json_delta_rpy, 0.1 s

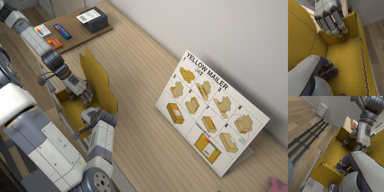R 299 -127 896, 1 12 -99, 4 99 12, 16, tips 15 32 123, 21 63 125, 4 64 124, -12 64 121, -28 63 109. L 335 39 877, 0 0 -100, -42 91 0, 48, tips 15 -17 124, 21 -82 125, 4 -79 125, -13 -82 122, -27 -84 109. Base. Camera 72 -798 1907, 38 51 -77, 80 -60 0

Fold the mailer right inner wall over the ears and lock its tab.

{"right": {"position": {"x": -0.3, "y": -0.1, "z": -0.9}, "rotation": {"roll": -0.5, "pitch": 0.3, "yaw": 0.0}, "grip": 0.02, "thumb": {"thumb_x": 0.1, "thumb_y": 1.4, "thumb_z": -0.8}}, "left": {"grip": 0.55}}
